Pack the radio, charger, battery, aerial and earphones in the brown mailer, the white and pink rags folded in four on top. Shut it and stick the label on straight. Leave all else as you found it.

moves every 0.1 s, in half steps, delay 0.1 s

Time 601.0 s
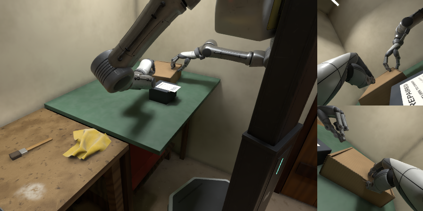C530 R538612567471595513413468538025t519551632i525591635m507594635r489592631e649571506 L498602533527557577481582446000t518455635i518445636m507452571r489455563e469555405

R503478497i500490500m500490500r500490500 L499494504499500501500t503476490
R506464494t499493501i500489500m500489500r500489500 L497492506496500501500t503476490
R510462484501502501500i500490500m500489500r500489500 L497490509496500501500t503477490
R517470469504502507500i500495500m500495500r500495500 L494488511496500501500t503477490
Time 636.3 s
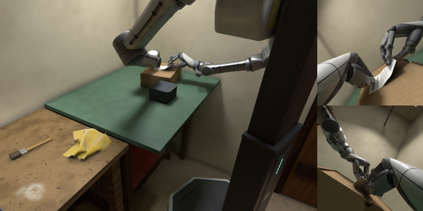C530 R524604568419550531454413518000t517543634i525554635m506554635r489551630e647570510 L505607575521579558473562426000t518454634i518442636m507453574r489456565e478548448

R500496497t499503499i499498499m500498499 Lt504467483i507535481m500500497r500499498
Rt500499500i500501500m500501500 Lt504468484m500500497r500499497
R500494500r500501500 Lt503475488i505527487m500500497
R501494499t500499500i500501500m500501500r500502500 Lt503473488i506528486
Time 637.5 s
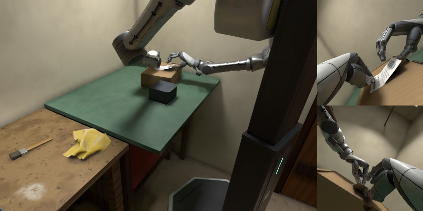C530 R524603568419550531453413518026t515526634i525568635m506568635r489568631e649570509 L505607575522579558473562426000t518453634i518443636m507452570r489454562e478548448

R520496491t500500499m501500500 Lt502479491i504524490
R520496491t500501499 Lt503471486i506532484
R520494491t500503500 Lt503471486m500500499
R518492490t500503500 Lt502477490i504525488
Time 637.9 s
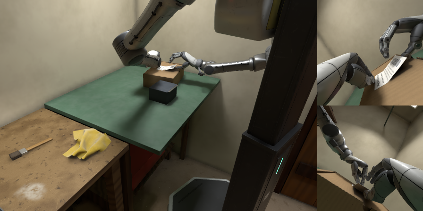C530 R528602566419550531453413518026t515526633i525568635m507568635r489569631e653569507 L505607575522579558473562426000t518453634i518444636m507452571r489455563e478548448

R518492490t501504500 Lt502477490
R518490490t501504500 Lt504471486i506530484
R517490491 Lt504468484i506534482r500499499
R516490493t500503500 Lt504467483i507536480
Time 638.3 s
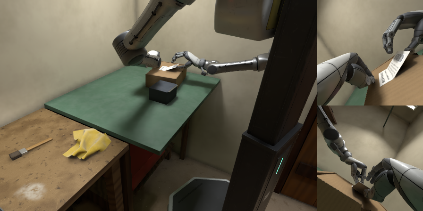C530 R532601565419550531453413518023t515529634i525568635m507568635r489569631e657569506 L505607575522579558473562426000t518453634i518444636m507452570r489455563e478548448

R511492494 Lt504467483m500499499r500499498
R507494496 Lt503473486i506531484r500500499
Rt500502500 Lt503473487
Lt503472486i506532484
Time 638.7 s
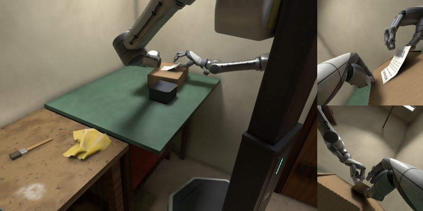C530 R534600564419550531453413518021t515531634i525568635m507568635r489569631e658568505 L505607575521579558473562426000t518452634i518443636m507451569r489454561e478548448

R500498497 Lt504470485i507534482
Lt503470485i506533483
Rt500499500 Lt503473487i506531485
Lt503473487
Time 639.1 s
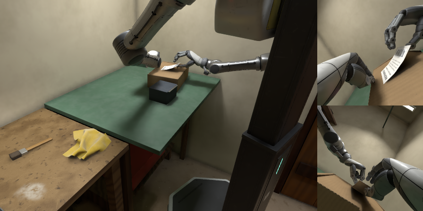C530 R534600564419550531453413518020t515532634i525568635m507568635r489569631e658568505 L505607575521579558473562426000t518452634i518443636m507451569r489454561e478548448

Lt503474487i506530485m500501501r500500501
Rt500499500 Lt503474488i506530486
Rt500499500 Lt503474488
Lt503474487i506530485
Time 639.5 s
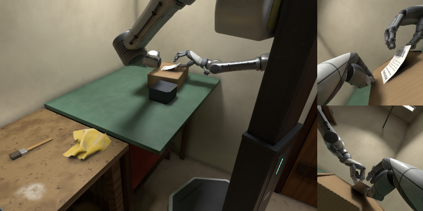C530 R534600564419550531453413518021t515531634i525568635m507568635r489569631e658568505 L505607575521579558473562426000t518453634i518443636m507452570r489454562e478548448

Rt500499500 Lt503475489i506528487
Lt503474488i506529486
Lt503474488
Lt503475489i506528487
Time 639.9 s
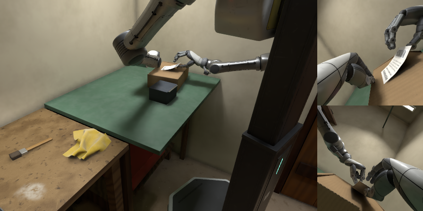C530 R534600564419550531453413518022t515530634i525568635m507568635r489569631e658568505 L505607575521579558473562426000t518453634i518444636m507452570r489454562e478548448

Lt503475489
Lt503475489
Lt502476490i505527488
Rt500501500 Lt502477490i505526488m500500501r500501501
Lt502479491i504524489
Lt502481492i504522491m500500501
Lt502481491i504523490m500500501r500500501
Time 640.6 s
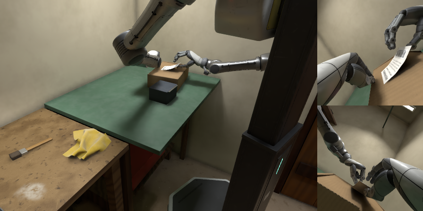C530 R534600564419550531453413518022t515530634i525568635m507568635r489569631e658568505 L505607575521579558473562426000t518453634i519443636m507452571r489455563e478548448

Lt502479491i504525489
Lt502479491
Lt503472486i506532484r500500499
Lt503474488i506530486m500500499
Lt503474488
Lt503474488
Lt503475488i506529486
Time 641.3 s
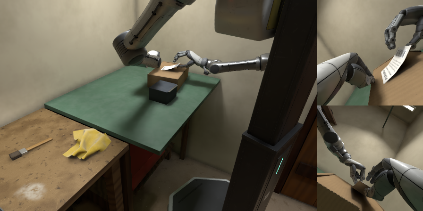C530 R534600564419550531453413518022t515531634i525568635m507568635r489569631e658568505 L505607575521579558473562426000t518453634i518443636m507452571r489455563e478548448

Rt500499500 Lt503475488
Lt503475488
Lt503474488
Lt503474487i506530485
Lt503474488i506530486
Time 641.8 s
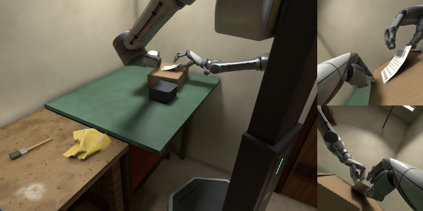C530 R534600564419550531453413518022t515530634i525568635m507568635r489569631e658568505 L505607575521579558473562426000t518453634i518443636m507452571r489455563e478548448

Lt503474487i506530485
Lt503474488
Lt503474488
Lt503473487i506531485
Lt503473487
Rt500501500 Lt503473487i506530485m500500499
Lt503474488
Lt503474488i506530486
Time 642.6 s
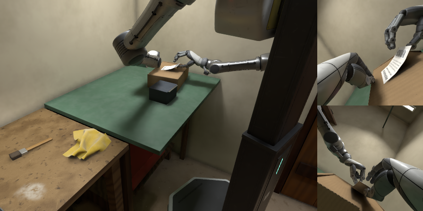C530 R534600564419550531453413518022t515530634i525568635m507568635r489569631e658568505 L505607575521579558473562426000t518453634i518443636m507452570r489455563e478548448

Lt503473487i506530485
Lt503474488i506529486
Lt503474488
Lt503474488i506530486
Lt503474488
Lt503474488i506529486
Lt502479491i504524489m500500501
Lt502476489i505527487
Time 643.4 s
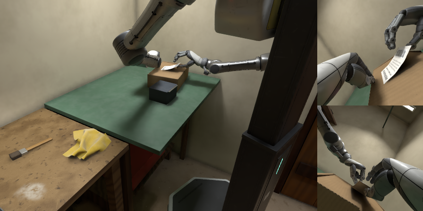C530 R534600564419550531453413518022t515531634i525568635m507568635r489569631e658568505 L505607575521579558473562426000t518453634i518443636m507452570r489455563e478548448

Rt500499501 Lt503474488i506529486
Lt504471486i506533483
Lt503471485m500499499r500499499
Lt503473487i506531485
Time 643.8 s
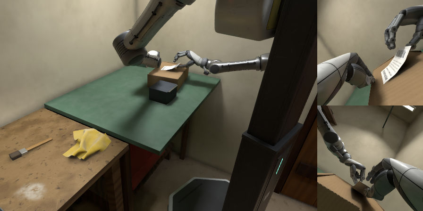C530 R534600564419550531453413518023t515530635i525568635m507568635r489569631e658568505 L505607575521579558473562426000t518452634i518443636m507452571r489455563e478548448

Lt503474487
Lt503474487i506531485
Lt503474488i506530486
Lt503473487i506531485
Rt500500499 Lt503474487i506530485
Lt503474488i506529486
Lt503474488i506530486
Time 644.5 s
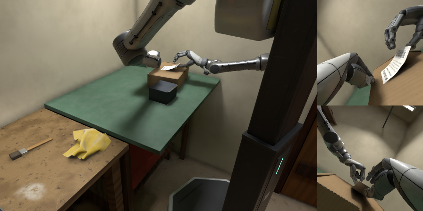C530 R534600564419550531453413518022t515530635i525568635m507568635r489569631e658568505 L505607575521579558473562426000t518453634i518443636m507451570r489454562e478548448

L501496496t503473487i506531485
L504494496t503475488i506529486
L506490497t502476490i505526488m500501501r500501501
L507486496t503474488i506528486
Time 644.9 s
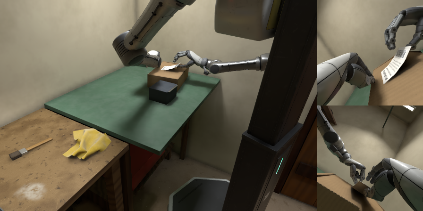C530 R534600564419550531453413518023t515530634i525568635m507568635r489569631e658568505 L505607574521579558473562426000t518453634i518444636m507451570r489454562e478549447

L511486494t503474488
L516488493t503477490i505526489
L516488493t503473487i506529485
L517492491t502476490i505527488
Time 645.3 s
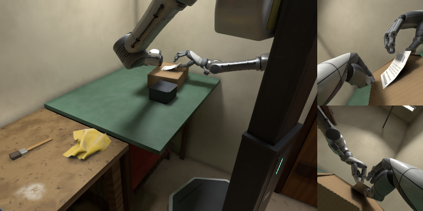C530 R534600564419550531453413518023t515530634i525568635m507568635r489569631e658568505 L507605574521579558473562426000t518453634i518443636m507452571r489455563e479551445

Rt500501500 L520494491t501484494i503518493m500500501r500500501
L520496491t503477490i505525489
L521496490t502481492i503522491
L518496490t502481492
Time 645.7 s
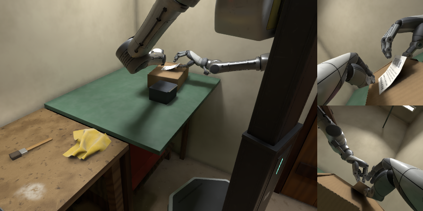C530 R534600564419550531453413518022t515530634i525568635m507568635r489569631e658568505 L512604572521579558473562426000t518454634i520444636m507452571r489455564e483555442

L517500491t502481492i503521491
L516506493t501490496i502511496m500500501r500500501
L511510494t501486495i502514495m500500502r500501502
L506514494t503474488i505527487m500500501r500500501
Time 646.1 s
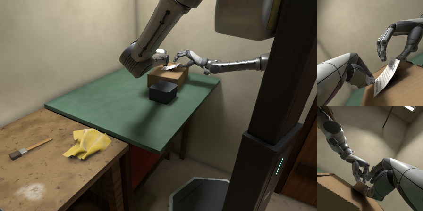C530 R534600564419550531453413518022t515530634i525568635m507568635r489569631e658568505 L515605571521579558473562426000t518454634i518443636m507452572r489455564e486558441

L503512494t504469485i507533483m500500499r500500499
L501508496t503471487i506530485m500500498r500499498
Rt500499500 L500504497t503471486i506530485m500500498r500499498
Lt503474488i506528487
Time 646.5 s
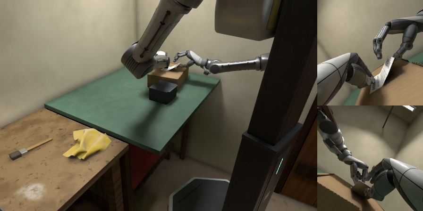C530 R534600564419550531453413518022t515530634i525568635m507568635r489569631e658568505 L516607571522579558473562426000t518454634i518444636m507452571r489455564e486558441

Lt503476489i505526488
Lt503475489
Lt503476489i505526488
L500500497t503475489i505527488
Rt500501500 L500504497t503475489
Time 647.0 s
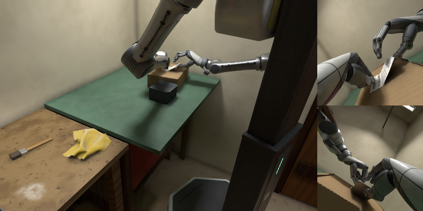C530 R534600564419550531453413518023t515529634i525568635m507568635r489569631e658568505 L516607571522579558473562426000t518453634i518444636m507452571r489454563e486558441

L500506497t503475489
L501508499t502480491i504523490
L501508499t502479491i504524489m500500501r500501501
Lt503477490i505527488
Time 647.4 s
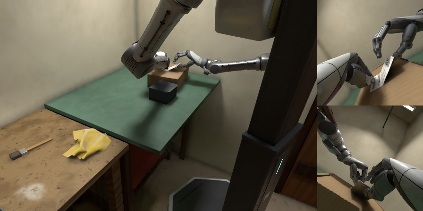C530 R534600564419550531453413518023t515530634i525568635m507568635r489569631e658568505 L516608571522578558473562426000t518452634i518443636m507452571r489454563e486558441

Lt503474487i506532484m500499500r500501500
L501508499t503474487m500500499r500500499
Lt503477489i506530486m500500499
Lt503474487i507533484r500499499
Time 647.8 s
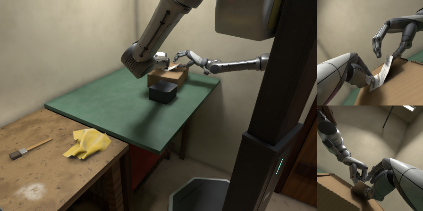C530 R534600564419550531453413518022t515530634i525568635m507568635r489569631e658568505 L516608571522578558473562426000t518451633i518442636m507452571r489455563e486558441

Lt503474487
Lt503475487m500500499
Lt502475488i506532485
L503508500t503475488
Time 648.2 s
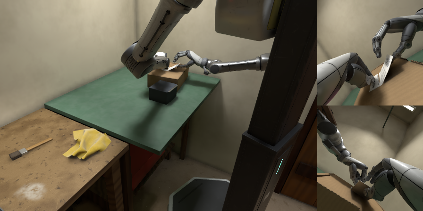C530 R534600564419550531453413518022t515530634i525568635m507568635r489569631e658568505 L516608571522578558473562426000t518451633i517442636m507452570r489454562e486558441

Lt503475488i507533484
Lt503476488i506532484
Lt503476489i506532485
R500498500499500499500t500501500 Lt503475488i507533484
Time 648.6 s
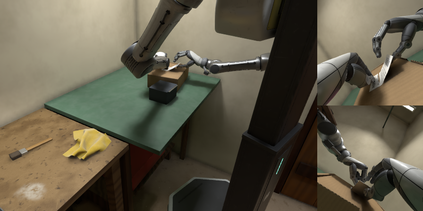C530 R534600564419550531453413518022t515530634i525568635m507568635r489569631e658568505 L516608571522578558473562426000t518451633i517442636m507452570r489454562e486558441

R501500499499500496500 Lt503474487i507534483
R501502499499500493500 Lt502477489i506531486
R501502499496500490500 Lt502476489i506531485
R501502499493500487500 Lt502476489
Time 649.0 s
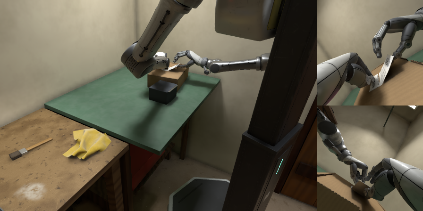C530 R534600564421554530450416519022t515531634i525568635m507568635r489569631e659568504 L516608571522578558473562427000t518451633i517442636m507452570r489454562e486558441

R501502499494500486500 Lt502477489i506530486m500500501
R501502499496500484500 Lt502478489
R501502499494502483500 L503510500t502478490
R501502499493502484500 Lt502477489i506531485
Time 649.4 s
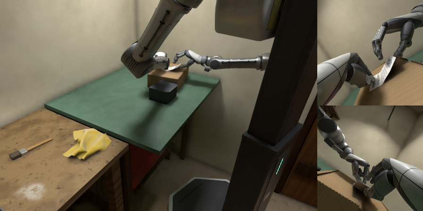C530 R535601564427562528442422522022t515530634i525568635m507568635r489569631e659569502 L516608571522578558473562426000t519450633i517441637m507452570r489454562e486558441

R503502497493500484500 Lt503476488i507533484
R503502497494500483500 Lt502477489i506533485
R503500497496500484500t500499500 Lt503475488i507534484
R504500499494500486500 L501508499t502478489i506532485m500500499
